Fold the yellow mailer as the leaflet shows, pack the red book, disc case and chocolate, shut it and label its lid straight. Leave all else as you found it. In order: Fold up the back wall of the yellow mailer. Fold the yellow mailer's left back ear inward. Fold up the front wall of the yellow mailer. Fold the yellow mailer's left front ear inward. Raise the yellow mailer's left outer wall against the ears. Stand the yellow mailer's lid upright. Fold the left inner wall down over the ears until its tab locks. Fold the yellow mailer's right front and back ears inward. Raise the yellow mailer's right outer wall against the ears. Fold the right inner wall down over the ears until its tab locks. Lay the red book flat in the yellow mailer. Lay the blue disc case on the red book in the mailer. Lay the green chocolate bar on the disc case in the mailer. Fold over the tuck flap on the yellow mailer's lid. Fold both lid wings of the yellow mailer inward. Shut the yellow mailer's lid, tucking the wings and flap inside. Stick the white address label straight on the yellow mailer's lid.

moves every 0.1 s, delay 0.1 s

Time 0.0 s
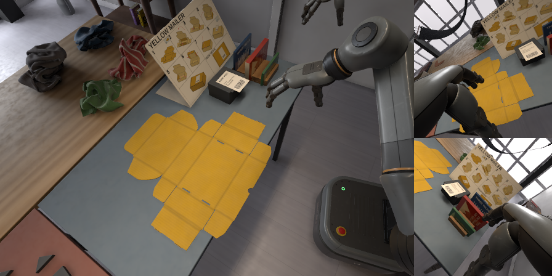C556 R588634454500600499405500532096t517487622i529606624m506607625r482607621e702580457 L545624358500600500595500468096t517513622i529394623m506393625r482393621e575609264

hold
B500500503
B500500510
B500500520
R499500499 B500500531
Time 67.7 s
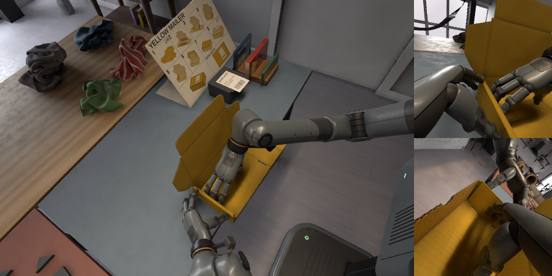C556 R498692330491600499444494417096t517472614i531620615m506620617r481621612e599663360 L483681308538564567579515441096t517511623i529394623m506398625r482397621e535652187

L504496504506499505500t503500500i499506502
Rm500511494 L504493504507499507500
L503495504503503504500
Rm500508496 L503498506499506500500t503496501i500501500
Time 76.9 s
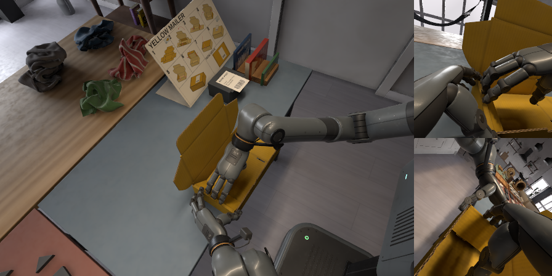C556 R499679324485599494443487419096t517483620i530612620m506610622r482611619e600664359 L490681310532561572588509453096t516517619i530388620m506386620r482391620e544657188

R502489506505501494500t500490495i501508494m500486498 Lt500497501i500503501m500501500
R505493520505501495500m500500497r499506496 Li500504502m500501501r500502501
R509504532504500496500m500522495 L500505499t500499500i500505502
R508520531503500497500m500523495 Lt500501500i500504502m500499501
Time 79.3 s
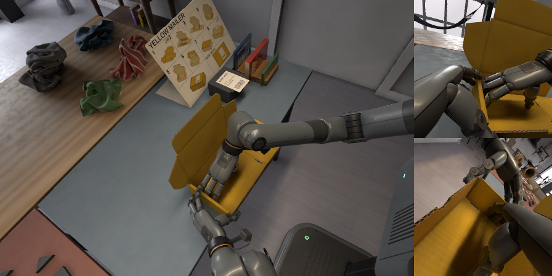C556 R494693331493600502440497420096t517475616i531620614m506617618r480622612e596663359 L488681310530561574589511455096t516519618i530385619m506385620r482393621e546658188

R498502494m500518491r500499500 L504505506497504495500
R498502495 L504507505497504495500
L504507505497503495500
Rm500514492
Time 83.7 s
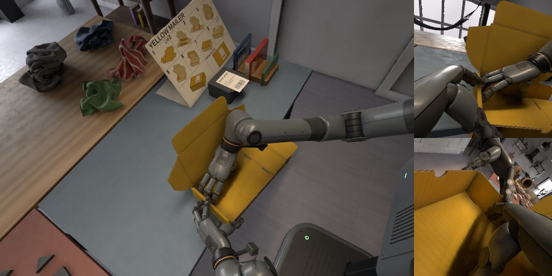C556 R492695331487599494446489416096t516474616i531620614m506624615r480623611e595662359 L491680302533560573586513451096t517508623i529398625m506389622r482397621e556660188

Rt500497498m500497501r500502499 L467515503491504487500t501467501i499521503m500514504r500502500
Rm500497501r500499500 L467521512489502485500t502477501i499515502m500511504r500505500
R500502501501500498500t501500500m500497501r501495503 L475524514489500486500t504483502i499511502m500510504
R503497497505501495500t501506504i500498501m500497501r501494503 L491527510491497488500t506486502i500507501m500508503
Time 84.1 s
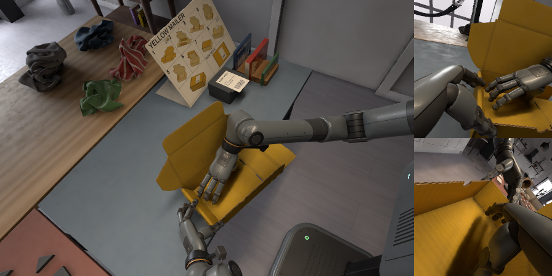C556 R493694330487599495446488417096t515471614i531620614m506622616r480627609e596662359 L479678302545560566582502443085t511499625i528404626m506391622r483399621e538656190

R503496495505501495500t501510506i500496502m500496501 L502526506492496490500t507489502i500504500
R494506504498500501500 L495503502500500499500t507489502i500502500m500508502
R490508508496499502500t500506502i500496502
R495504505 L495503503m500510503r500501500
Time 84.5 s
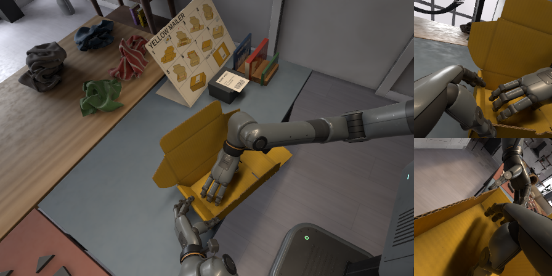C556 R494694329489599499445493416096t516479619i530617616m506618617r481621612e596662359 L477679304544560567583503444086t512500625i528405626m506389623r483401621e537657192

hold
hold
R499501499t501500500i500501500m500501500 L501504500497500497500t505494501i500503500m500509501
R501499501499501500500t501497499i500502499 L500505500t505499501i500501500m500508502
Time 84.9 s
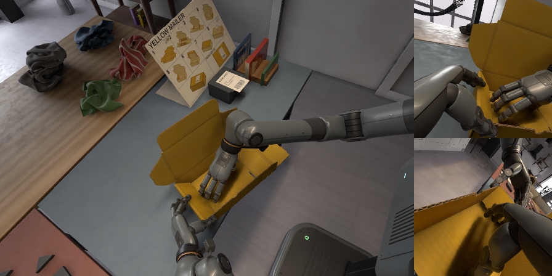C556 R493694330490599497446492416096t516481619i530614617m506618617r481621612e596662359 L476678305544560567583502444086t512499625i528404626m506389624r483402621e536657192

R511491509499505498500t501496499i500503499m500502500 L501508499t504501500i500499499m500507501
R522483519498507497500t500492496i501505498m500503499 L501511499t504502500i500498499
R529477526495505498500m500502499 L502511499t502503499i500498499m500506501
R531475531492503499500 Lt502502500i500498500
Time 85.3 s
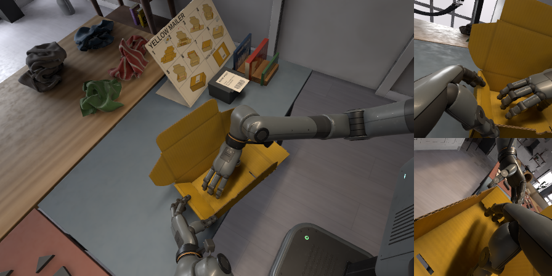C556 R498690334491600496441492420096t517477618i530618616m506620617r481621612e600663361 L475678305544560567583502444089t515502625i528404625m506389623r483402621e536657192

R531475533491502499500 Lt501501500m500507502
R531476534491502499500 Lt501500500i500498500m500507502
R532480537491502500500e525499506
R531486539491502500500 Lt501496501i501500500
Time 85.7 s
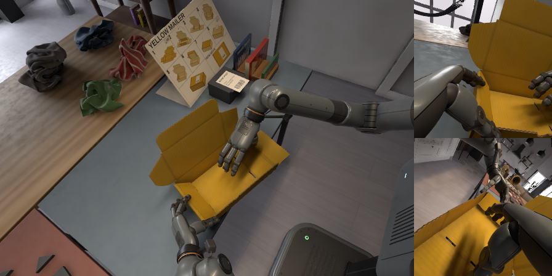C556 R513679348492598484437483424096t517474616i531620615m506621616r481621612e613662367 L476679305544560567583503444095t516507624i528402625m506387623r483402621e536657192

R530494542491502500500 L500510500t501496501m500508502
R528500545491502500500 Lt501497501
R526503547491502500500 Lt501498501i500499500m500507502
R520504547492502500500
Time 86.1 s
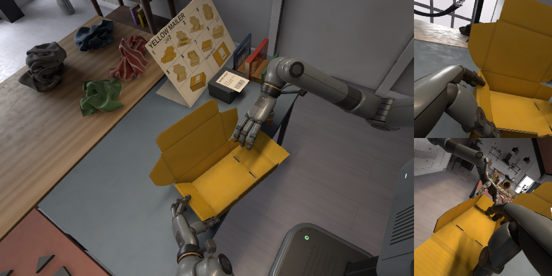C556 R526675366490595471435472429096t517474616i531620615m506621616r481621612e623661369 L476679305544560567583503444095t516507624i528402625m506387623r483402621e536657192

R502504547494501499500
R481504545497501499500 Lt501493502i500501500m500508502
R467504538 Lt501488503i500505501m500510503
R462504526 Lt501483503i500507501m500512503
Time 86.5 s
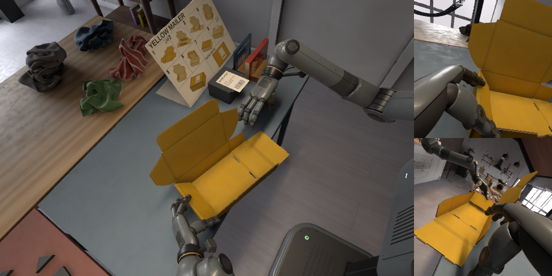C556 R528676386489592463434465434096t517474616i531620615m506621616r481621612e619656375 L476679305544560567583503444096t516507624i528402626m506387623r483402621e536657192

R462503503
R465503483 Lt501490501m500510502
R474502473 Lt501494501i500503500m500509502
R484501475 Lt500497500i500502500m500508502
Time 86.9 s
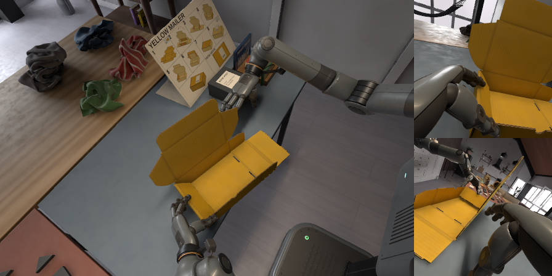C556 R513677388490592463433466434096t517474616i531620615m506621616r481621612e604652377 L476678305543560568583503444087t516500625i528404626m506388623r483402621e536657192

R494501483 Lt500499500i500501500
R501500490 L501510500t500502500i500500501m500507502
R504500492 Lt500502500i500499500
R504500493 Lt500502500
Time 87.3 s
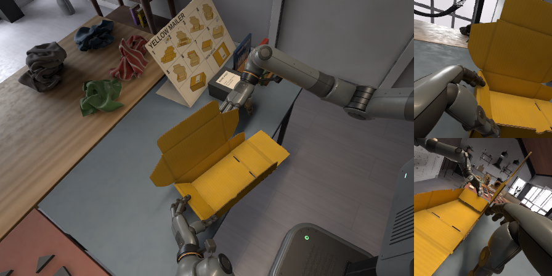C556 R510677380489592463433466434096t517474616i531620615m506621616r481621612e605654375 L476679305543560568583503444090t516502625i528403626m506388623r483402621e536657192

Ri500501499 Lt501499500
R499501499 Lt501496501i500501500m500508502
Lt501495501
Ri500501499 Lt501497501
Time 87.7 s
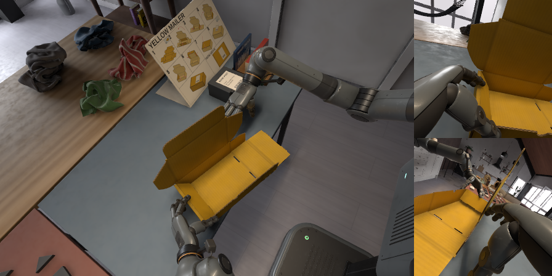C556 R511677378489592463433466434096t517474616i531619615m506621616r481621612e607655374 L475679305543560568583503444093t516505624i528403626m506388623r483402621e536657192

Lt501497499i500499500
hold
Ri500502499 Lt501498499
Li500501500m500508502
Lt501497500
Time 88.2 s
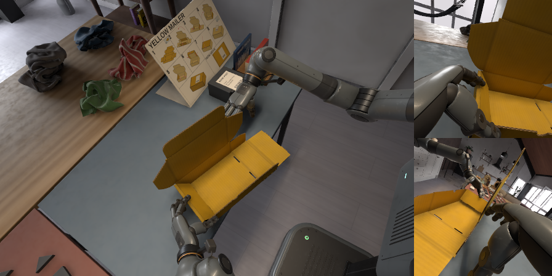C556 R511677378489592463433466434096t517474616i531620615m506621616r481621612e607655374 L476679305543560568583503444093t516504623i528403626m506388623r483402621e536657192

hold
L501509500
hold
hold
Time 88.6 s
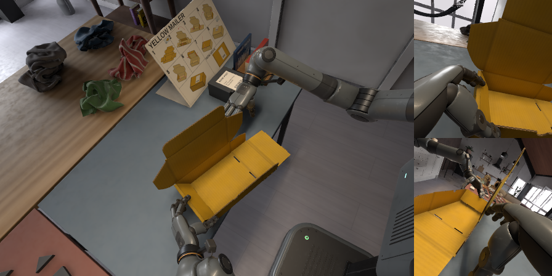C556 R511677378489592463433466434096t517474615i531620614m506621616r481621612e607655374 L476679305543560568583503444092t517503623i528403625m506388623r483402621e536657192

hold
R499501514t500496498i500504497m500503498r500503498
R503502528500501500500t500495495i501507495m500505496r499505496
R518501534 L500509500
R534501531i500502499
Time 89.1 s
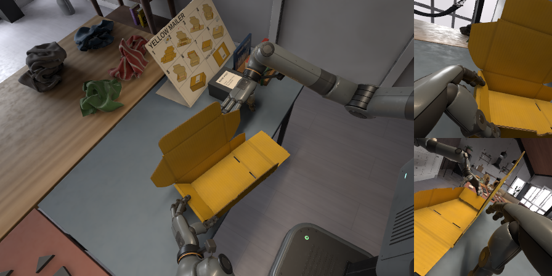C556 R513677386489592463433466434096t516469612i531625611m506624613r480624609e605653376 L476679305543560568583503444092t517503623i528403625m506388623r483402621e536657192

R540500512t501499498i500499500
R539499488i500498501 L501509500
R534498469
R526498458501500499500e535517477
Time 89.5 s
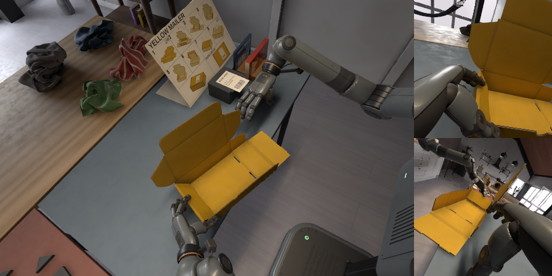C556 R531677388488592464433466435096t517468610i531625611m506626612r480626608e619656376 L476679305543560568583503444091t517503623i528403625m506388623r483402621e536657192

R507498453504501499500
R487498452506502499500
R474497453508502499500
R468498454509503499500
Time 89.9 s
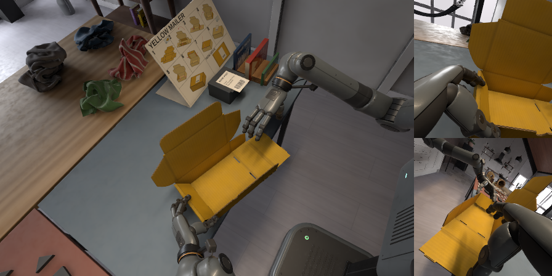C556 R532675368488595471431471434096t517468609i531625611m506626612r480626608e630662367 L476679305543560567583503444092t517503623i528403625m506387623r483402621e536657192

R465501456509504499500
R464507460509504499500e477506493
R461516466509504499500e472506491
R459523471509504498500
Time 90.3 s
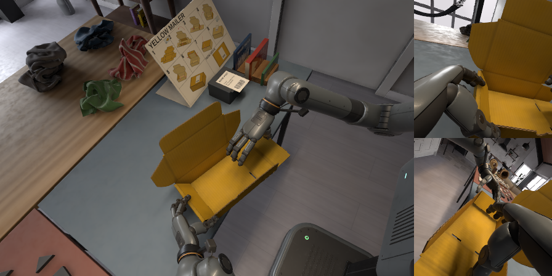C556 R517677349489598486427482434096t517468609i531625611m506626612r480626608e622664365 L476679305543560567583503444092t517503623i528403625m506387623r483402621e536657192

R459528474509504498500
R459529476508504498500
R461527478507504498500
R463523478505503499500
